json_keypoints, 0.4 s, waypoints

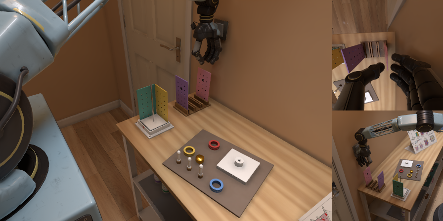R 888 412 1065, 6 -1 -100, 99 -10 6, 15, tips 0 -20 176, 30 18 178, 0 18 178, -30 18 178. Base. Camera 158 -308 1474, 46 68 -57, 81 -58 -3
{"arm": {"points": [880.4, 413.1, 1185.0, 870.6, 414.2, 1064.1, 905.2, 410.5, 1066.3], "thumb": [0.0, -20.1, 175.7], "index": [30.3, 18.3, 178.1], "middle": [0.0, 18.1, 178.2], "ring": [-30.3, 18.2, 178.0]}, "base": [0.0, 0.0, 0.000]}

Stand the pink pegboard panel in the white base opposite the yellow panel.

{"arm": {"points": [880.7, 414.5, 1125.8, 871.1, 414.8, 1004.9, 906.1, 414.6, 1007.2], "thumb": [0.0, -20.5, 175.8], "index": [30.3, 18.6, 178.2], "middle": [0.0, 18.4, 178.3], "ring": [-30.3, 18.2, 178.1]}}
